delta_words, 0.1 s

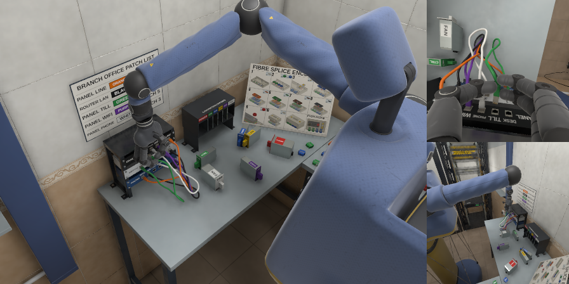R -217 1009 1005, 9 100 -2, -69 5 -73, 1, tips 0 -13 158, 15 7 160, -15 13 161. Base. Camera 1205, 0 67 74, 100 -1 0

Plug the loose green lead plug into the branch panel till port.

R tipaway 0 close 1t500507496i500495497m500493496 B500500500
